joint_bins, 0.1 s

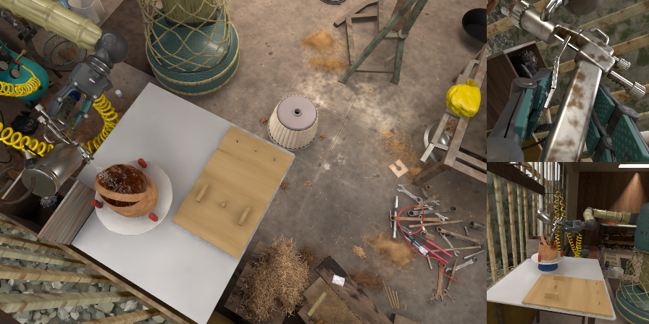R joints 99 33 73 100 13 94 51, 968 -181 279, 85 -50 -13, -22 -57 79, 47. Torso joints 553. Base. Camera 1395 277 1054, -35 1 -94, 2 100 0

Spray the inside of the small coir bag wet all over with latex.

130 125 127 127 130 133 124 69 128 128 128 128
